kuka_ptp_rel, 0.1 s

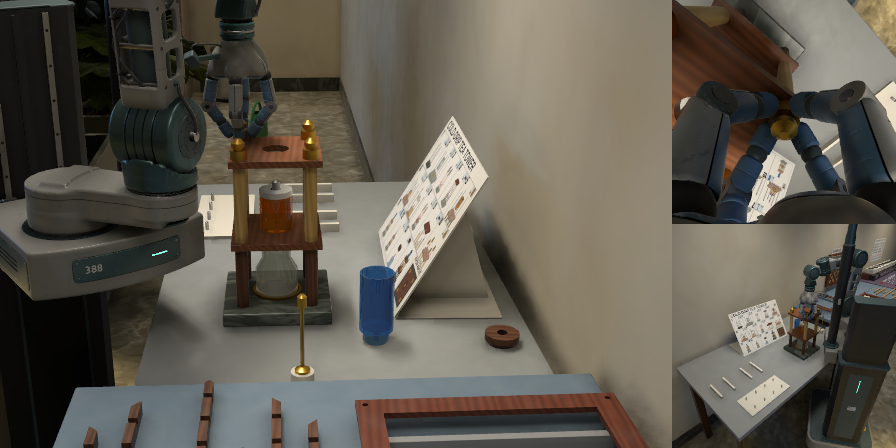R joints -36 -86 -13 122 1 71 -21, 61 319 1037, 0 0 -100, -79 62 0, 21, tips 0 -20 157, 20 0 157, 0 20 157, -20 0 156. Torso joints 583. Base. Camera 1445 -501 1459, -75 56 -35, 60 80 0

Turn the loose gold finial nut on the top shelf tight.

PTP_REL {A1 -0.35, A2 0.18, A3 -0.13, A4 0.14, A5 0.36, A6 0.06, A7 11.52}
GRIP(5.9)
